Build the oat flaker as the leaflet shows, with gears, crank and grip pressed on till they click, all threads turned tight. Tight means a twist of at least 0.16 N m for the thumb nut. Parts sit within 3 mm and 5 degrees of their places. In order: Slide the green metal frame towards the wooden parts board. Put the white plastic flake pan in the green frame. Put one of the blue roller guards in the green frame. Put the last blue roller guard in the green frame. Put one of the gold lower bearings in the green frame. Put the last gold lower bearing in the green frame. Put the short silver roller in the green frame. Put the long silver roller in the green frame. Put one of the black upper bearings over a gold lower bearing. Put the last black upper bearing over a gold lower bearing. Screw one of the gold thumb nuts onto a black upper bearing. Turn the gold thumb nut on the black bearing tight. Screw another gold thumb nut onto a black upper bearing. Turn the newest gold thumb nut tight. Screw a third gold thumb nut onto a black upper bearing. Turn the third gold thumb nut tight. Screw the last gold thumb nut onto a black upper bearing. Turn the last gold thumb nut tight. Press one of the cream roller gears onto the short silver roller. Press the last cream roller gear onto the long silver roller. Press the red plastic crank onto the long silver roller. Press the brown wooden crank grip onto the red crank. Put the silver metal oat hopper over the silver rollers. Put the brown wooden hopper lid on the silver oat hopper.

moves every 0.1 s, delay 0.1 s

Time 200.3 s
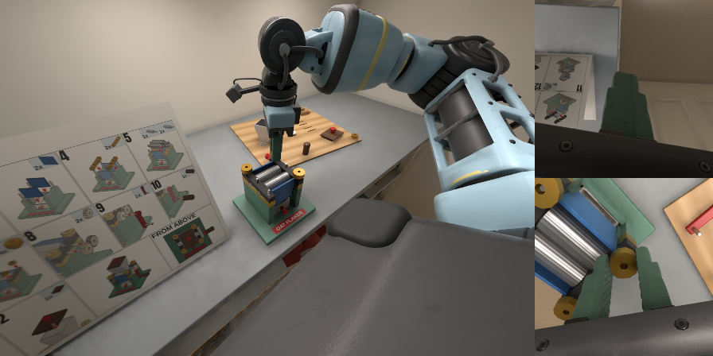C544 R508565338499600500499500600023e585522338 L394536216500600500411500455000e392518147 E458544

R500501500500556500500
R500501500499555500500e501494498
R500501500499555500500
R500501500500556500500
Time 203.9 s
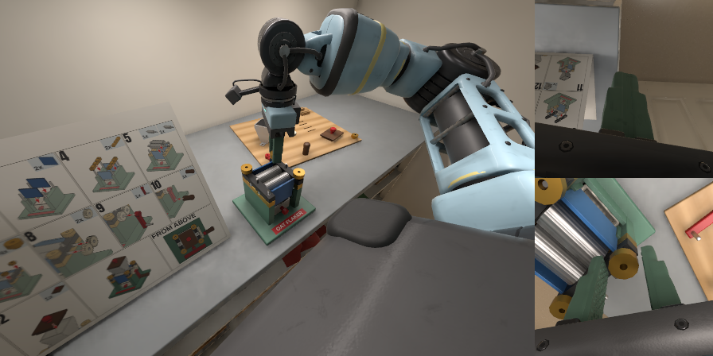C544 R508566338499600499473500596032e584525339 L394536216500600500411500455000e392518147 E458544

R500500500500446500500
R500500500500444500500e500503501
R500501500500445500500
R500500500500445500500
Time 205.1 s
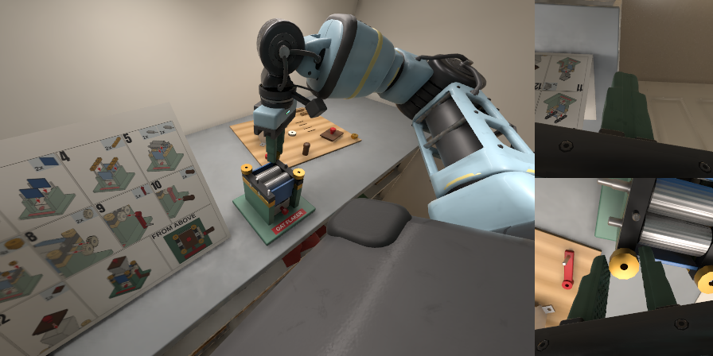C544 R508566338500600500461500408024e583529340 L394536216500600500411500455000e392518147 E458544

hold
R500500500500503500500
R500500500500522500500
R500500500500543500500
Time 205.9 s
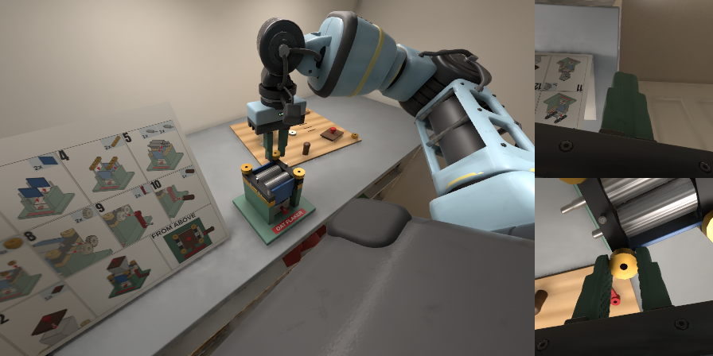C544 R508566338500600500406500465023e584527339 L394536216500600500411500455000e392518147 E458544

R500500500499556500500e503494498
R500500500500556500500
R500500500500555500500
R500500500500556500500
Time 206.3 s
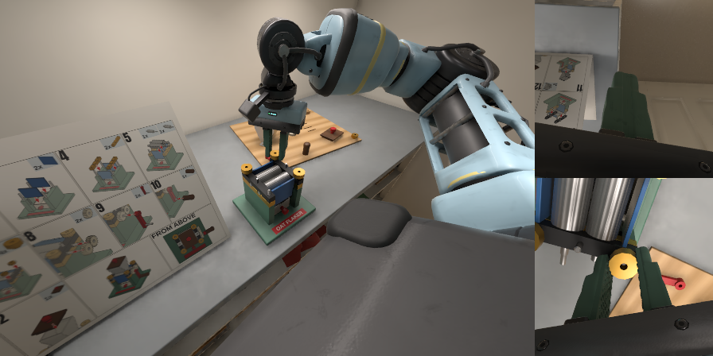C544 R508566338500600500412500547023e584525339 L394536216500600500411500455000e392518147 E458544

R500500500500557500500e502494498
R500500500500556500500
R500500500500555500500
R500500500500556500500
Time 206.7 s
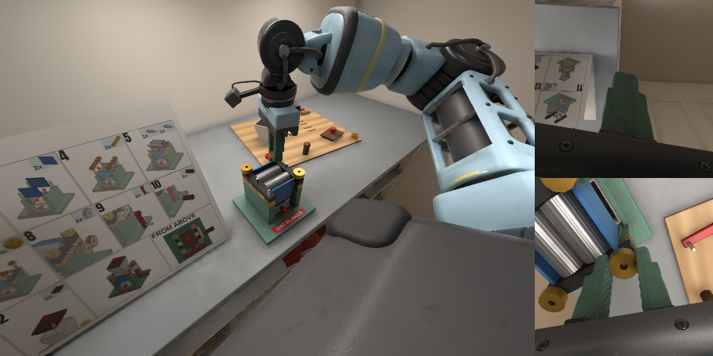C544 R508566338500600500477500597023e585523338 L394536216500600500411500455000e392518147 E458544

R500500500500557500500e502494498
R500500500500556500500
R500500500500556500500
R500500500500556500500
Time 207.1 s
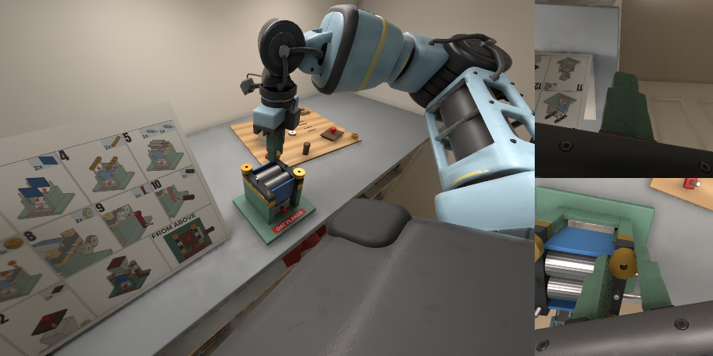C544 R508566338500600500558500582023e585521338 L394536216500600500411500455000e392518147 E458544

R500500500500556500500e501494498
R500500500500556500500
R500500500500557500500
R500500500500556500500e502494498
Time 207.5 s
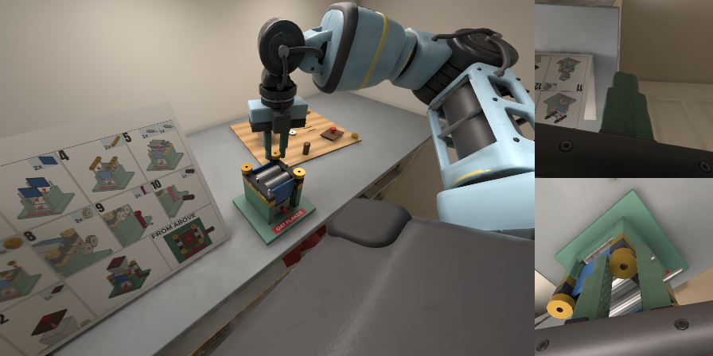C544 R508566338500600500599500510023e585520337 L394536216500600500411500455000e392518147 E458544

R500500500500556500500
R500500500500556500500
R500500500500556500500e501495498
R500500500500553500500
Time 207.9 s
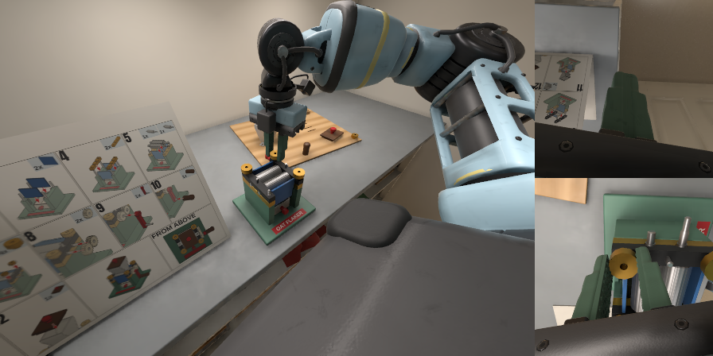C544 R508566338500600500573500432023e585518337 L394536216500600500411500455000e392518147 E458544

R500499500500535500500
R500499500500513500500
hold
hold
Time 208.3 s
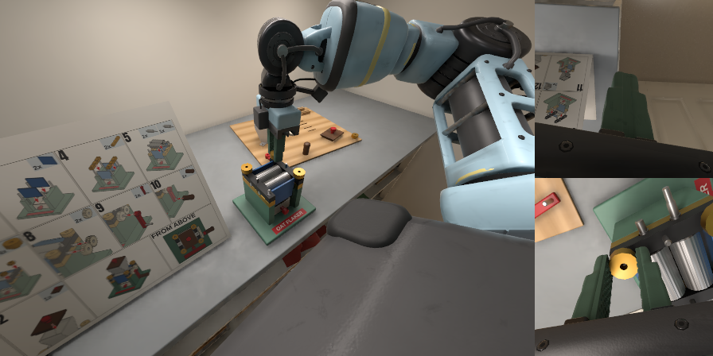C544 R508566338500600500539500408023e585516336 L394536216500600500411500455000e392518147 E458544

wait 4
R500498500500500500510
R500498500500500500509
hold
hold
R500501500500489500500
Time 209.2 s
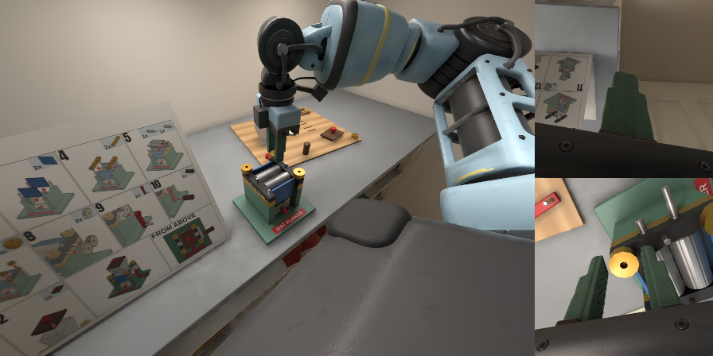C544 R508565338500600500539500408032e585516336 L394536216500600500411500455000e392518147 E458544

R500501500500467500500e500511504
R500501500500451500500
R501501500500445500500
R500500500500444500500e502504501
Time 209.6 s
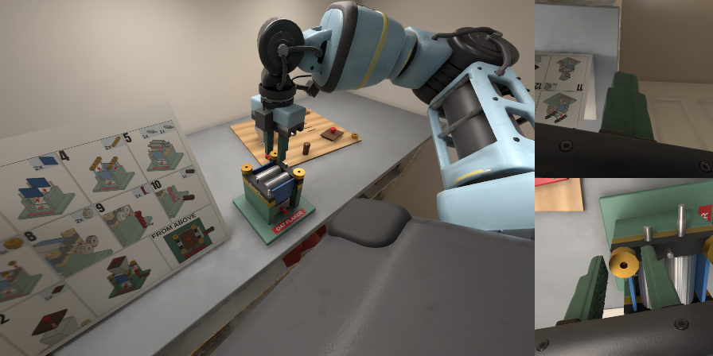C544 R508566338500600500574500433032e585520337 L394536216500600500411500455000e392518147 E458544

R500500500500444500500
R500500500500444500500
R500500500500444500500e500503501
R500500500500444500500
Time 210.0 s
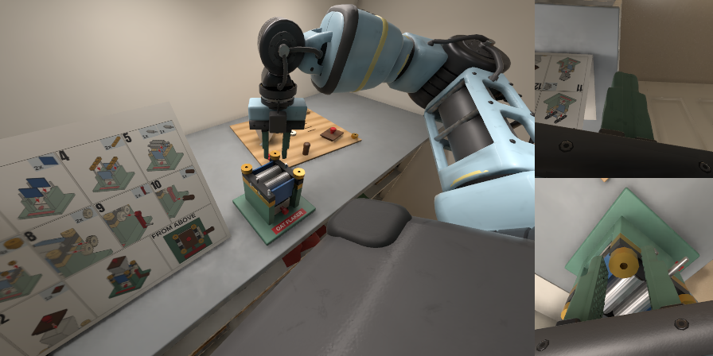C544 R508566338500600500599500511032e585522338 L394536216500600500411500455000e392518147 E458544

R500500500500444500500
R500500500500444500500e500504501
R500500500500444501500
R500500500500445501500e502502500
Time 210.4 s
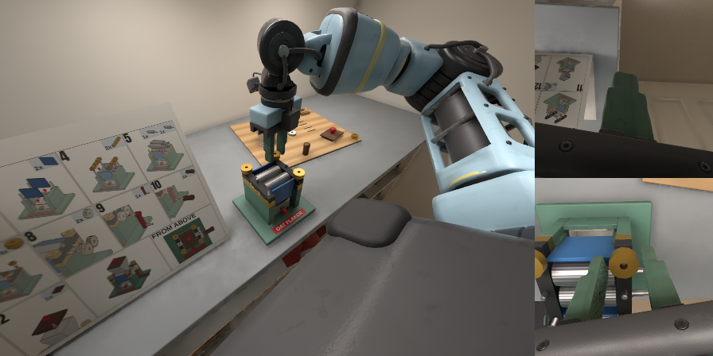C544 R508566338500600500557500582032e584524338 L394536216500600500411500455000e392518147 E458544

R500500500500445500500e500499500
R500500500501445500500
R500500500500446500500e500500500
R500500500500444500500
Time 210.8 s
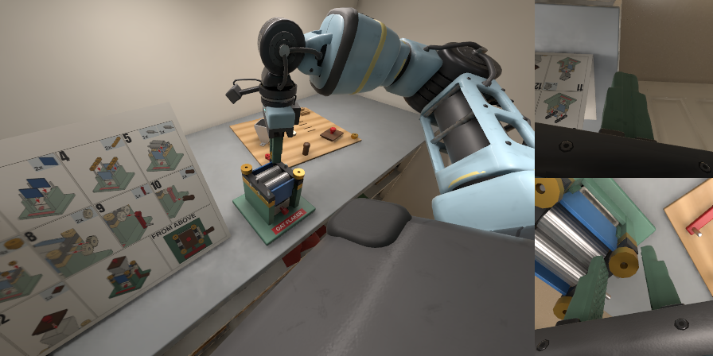C544 R508566338499600500477500597032e584525339 L394536216500600500411500455000e392518147 E458544

R500500500500444500500
R500501500500445500500
R500500500500444500500e499503501
R500500500500444500500
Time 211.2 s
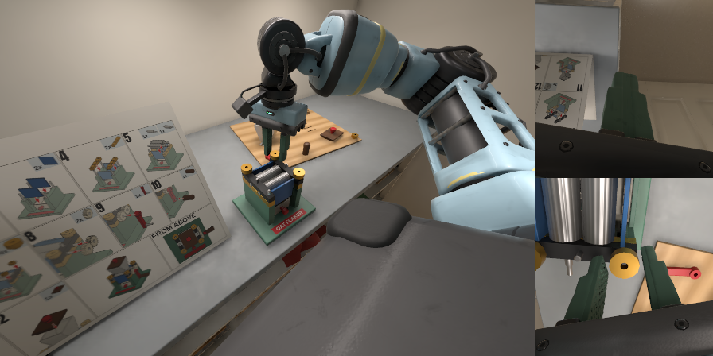C544 R508566338500600499412500548032e584526339 L394536216500600500411500455000e392518147 E458544

R500500500500444500500
R500500500500443500500e499503501
R500500500500444500500
R500500500500444500500e500500500
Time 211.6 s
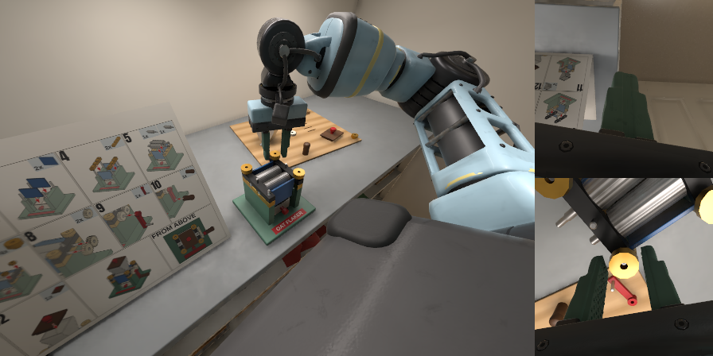C544 R508566338500600499406500465032e584528340 L394536216500600500411500455000e392518147 E458544

R500500500500445500500
R500500500500453500468
R500500500500475500500
hold
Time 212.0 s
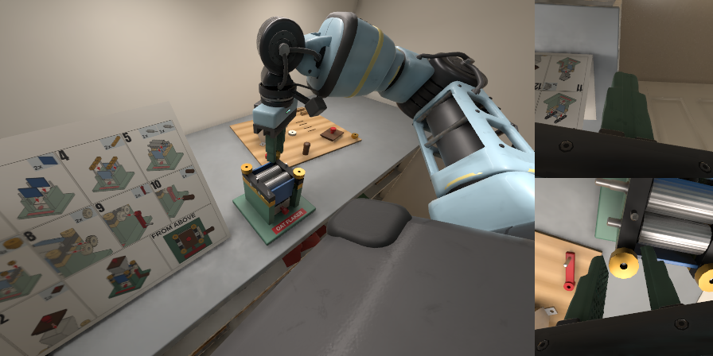C544 R508566338500600499460500409025e583528340 L394536216500600500411500455000e392518147 E458544

R500500500500499500500
R500500500500509500500
R500500500500531500500
R500500500500549500500e502497499
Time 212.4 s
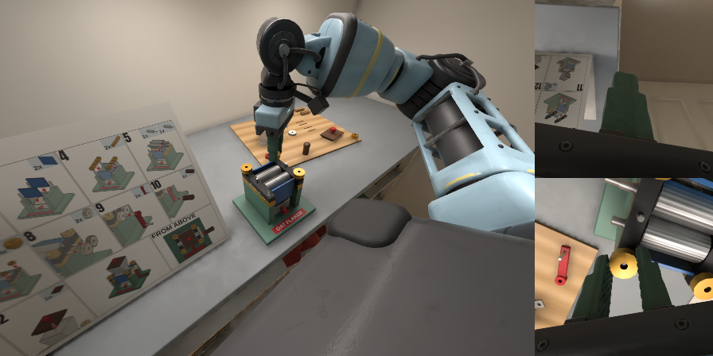C544 R508566338500600499461500408023e583529340 L394536216500600500411500455000e392518147 E458544

R500500500500555500500
R500500500500555500500e501496499
R500500500500556500500
R500500500500556500500e502494498
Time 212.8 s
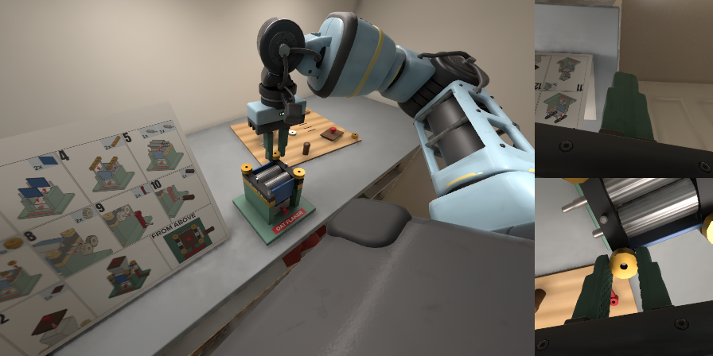C544 R508566338500600499407500462023e584528340 L394536216500600500411500455000e392518147 E458544

R500500500500557500500
R500500500500557500500
R500500500500556500500
R500500500500555500500e501496499
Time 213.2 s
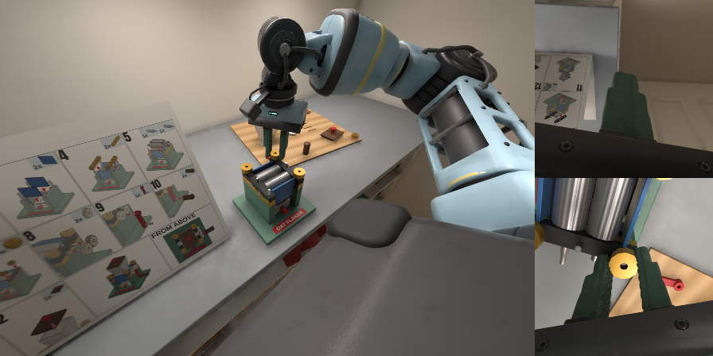C544 R508565338499600500411500546023e584526339 L394536216500600500411500455000e392518147 E458544

R500500500500556500500
R500500500500556500500e501493498
R500500500499556500500
R500500500499556500500
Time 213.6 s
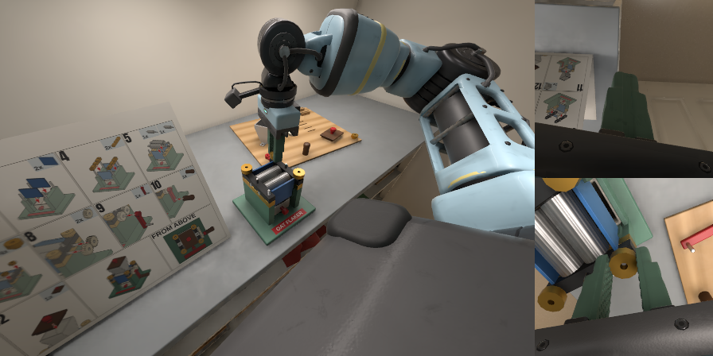C544 R508566338499600500475500597023e584524338 L394536216500600500411500455000e392518147 E458544

R500500500500556500500
R500500500500556500500e502494498
R500500500499557500500
R500500500500556500500
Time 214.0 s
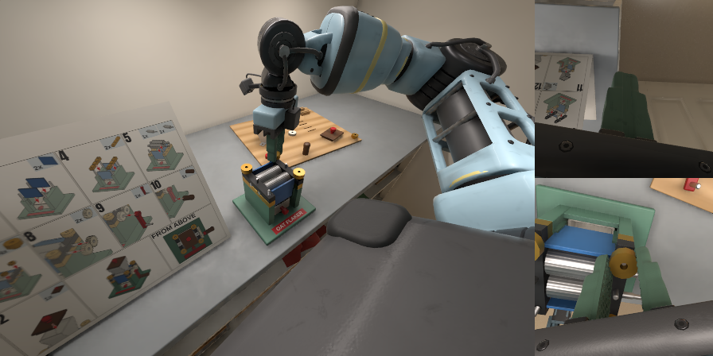C544 R508566338499600500556500583023e585522338 L394536216500600500411500455000e392518147 E458544

R500500500500556500500
R500500500500556501500e501494498
R500500500500556500500
R500500500500556500500
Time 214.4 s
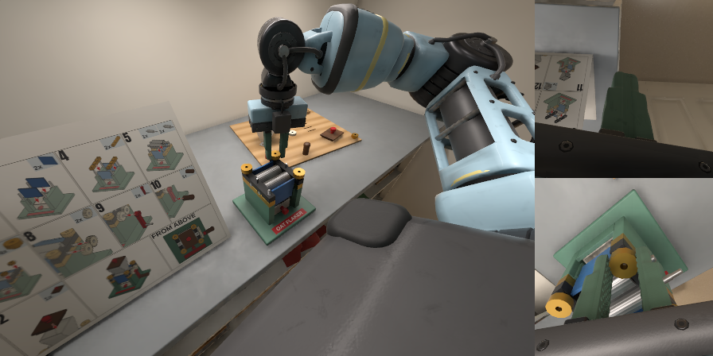C544 R508566338500600500599500512023e585521337 L394536216500600500411500455000e392518147 E458544

R500500500500556501500e501496498
R500500500500556501500
R500500500500556500500
R500499500500548500500e501494498
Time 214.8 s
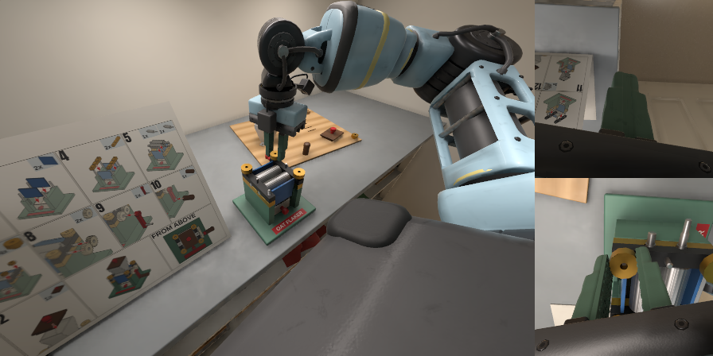C544 R508566338500600500575500434023e585519337 L394536216500600500411500455000e392518147 E458544

R500499500500526501500
hold
hold
R500499500500500500510
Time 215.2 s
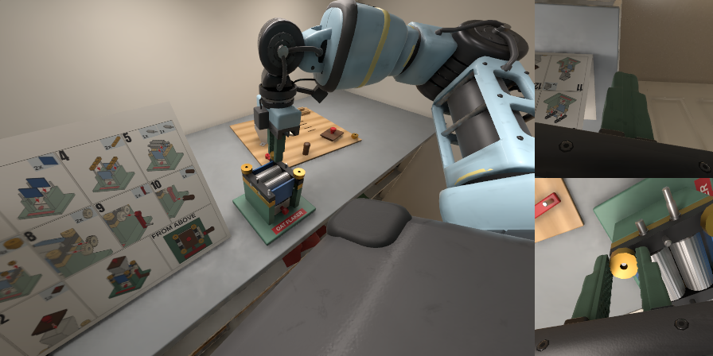C544 R508566338500600500539500408023e585517336 L394536216500600500411500455000e392518147 E458544

R500499500500500500509
hold
hold
R500501500500498500500
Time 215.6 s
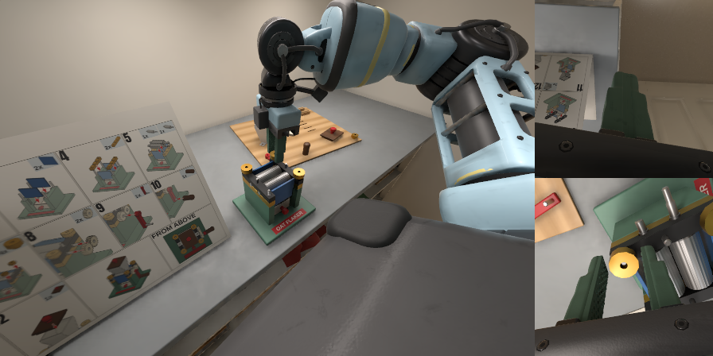C544 R508566338500600500539500408032e585517336 L394536216500600500411500455000e392518147 E458544

R500501500500481500500e500509503
R500500500500458500500
R500500500500447500500
R500500500500444500500
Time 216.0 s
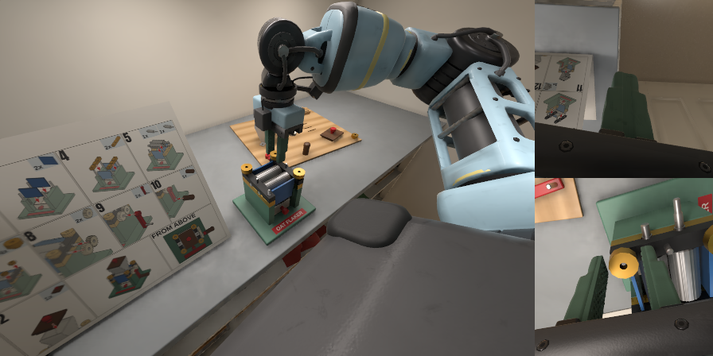C544 R508566338500600500566500425032e585520337 L394536216500600500411500455000e392518147 E458544

R500500500500443500500
R500500500500443500500e499503501
R500500500500444500500
R500500500500444500500
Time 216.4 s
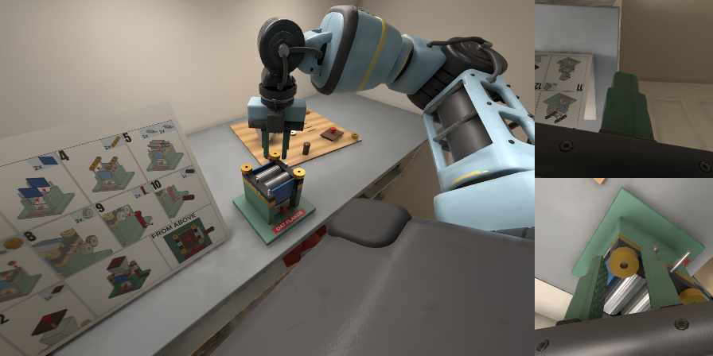C544 R508566338500600500600500500032e585522338 L394536216500600500411500455000e392518147 E458544

R500501500500444500500e501504501
R500500500500444501500
R500500500500444501500e501498499
R500500500500445500500
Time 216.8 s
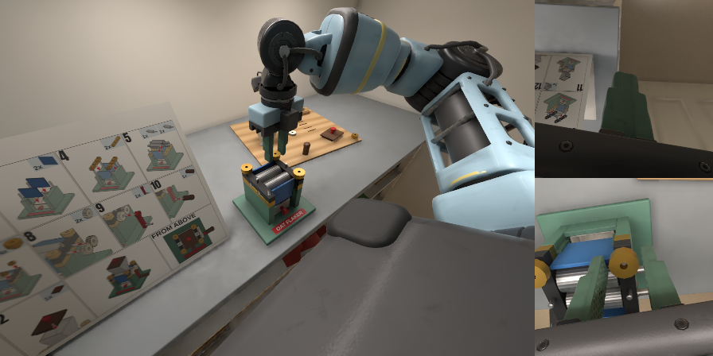C544 R508566338499600500566501575032e585524339 L394536216500600500411500455000e392518147 E458544

R500500500501445500500
R500500500500445500500e500503501
R500500500500444500500
R500500500500444500468
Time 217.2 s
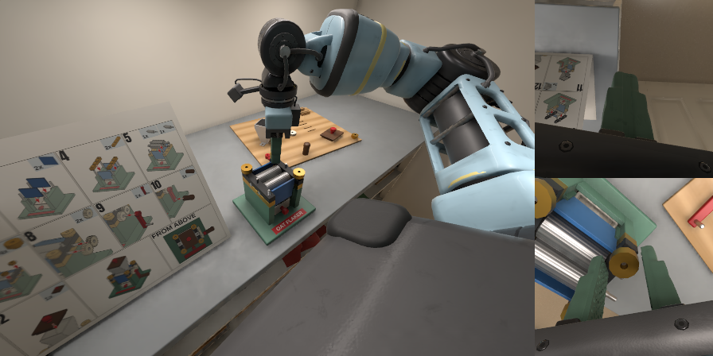C544 R508566338499600499488500599032e584525339 L394536216500600500411500455000e392518147 E458544

R500501500500460500500
R500500500500483500500
hold
R500500500500501500500
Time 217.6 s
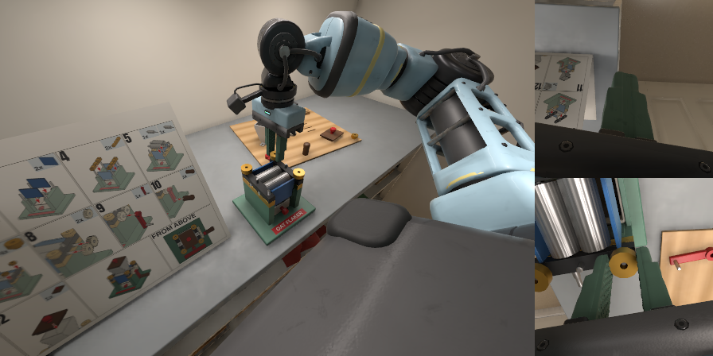C544 R508566338499600500436500577024e584526339 L394536216500600500411500455000e392518147 E458544

R500500500500518500500e501497499
R500500500500541500500
R500500500500554500500e503494498
R500500500500558500500
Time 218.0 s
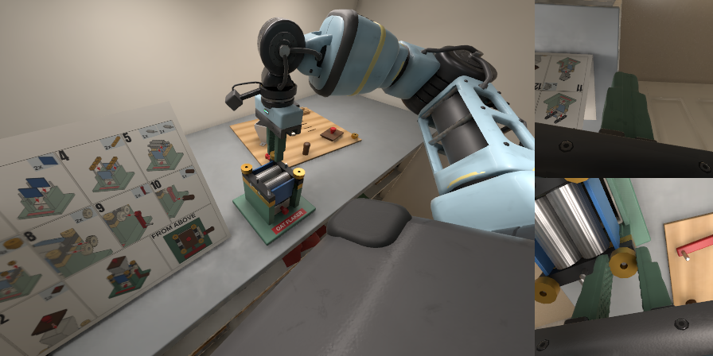C544 R508566338500600500461500592023e584525339 L394536216500600500411500455000e392518147 E458544

R500500500500558500500
R500500500500558500500e501497499
R500500500500558500500
R500500500500558500500e502494498
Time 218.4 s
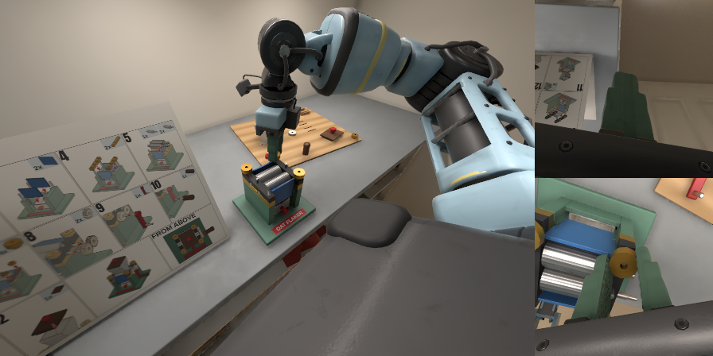C544 R508566338499600500546500589023e585524338 L394536216500600500411500455000e392518147 E458544

R500500500500558500500
R500500500500558500500
R500500500500559500500e500496499
R500500500500558500500
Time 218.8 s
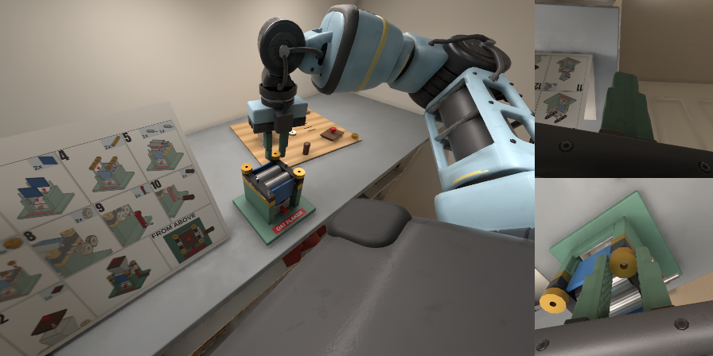C544 R508566338500600500598500521023e585522338 L394536216500600500411500455000e392518147 E458544

R500500500500541500500
R500500500500518500500
hold
hold
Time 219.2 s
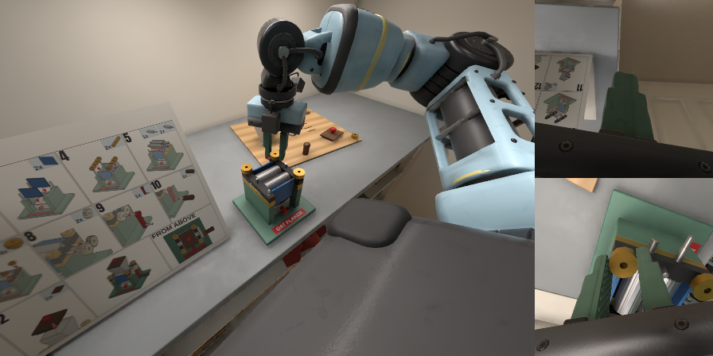C544 R508566338500600500594500465024e585521338 L394536216500600500411500455000e392518147 E458544

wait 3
R500501501
hold
hold
R500501501500517500500e501497499
R500501501500529500500
R500501500500521500500
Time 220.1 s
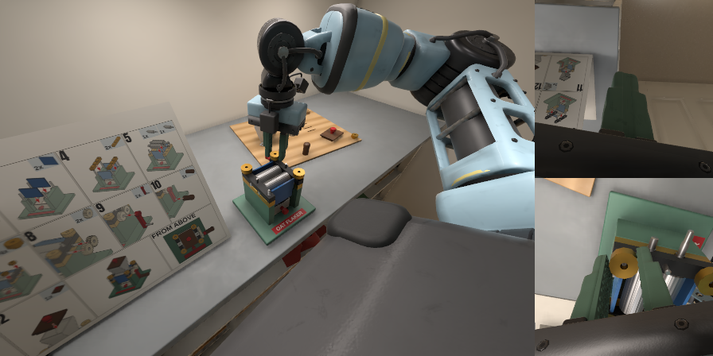C544 R508566338500600500587500451025e585520337 L394536216500600500411500455000e392518147 E458544

R500501500500508501500
hold
hold
R500501500500501500510
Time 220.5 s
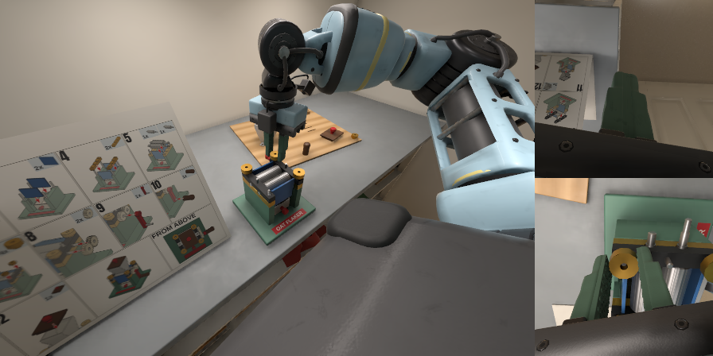C544 R508566338499600500580501441025e585520337 L394536216500600500411500455000e392518147 E458544

R500501500500501500509
hold
hold
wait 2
R503490503500499500500
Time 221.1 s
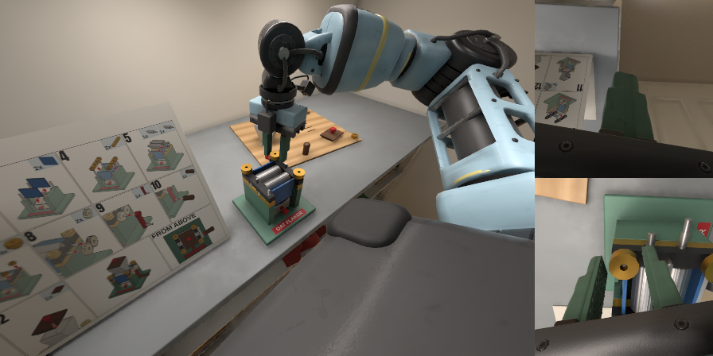C544 R508566338500600500580500440034e585520337 L394536216500600500411500455000e392518147 E458544

R508482507500497500500
R520484516500491500500
R532490526500485500506
R540499533500478500500e530515491
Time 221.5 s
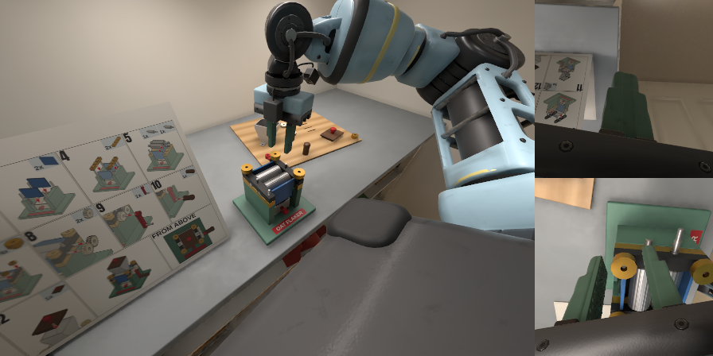C544 R513561341499600500584501445034e589521336 L394536216500600500411500455000e392518147 E458544

R544507537501473500500e531517489
R545510538501470499500e529519489
R546511538500468499500e525517489
R546511538500466499500e521517490
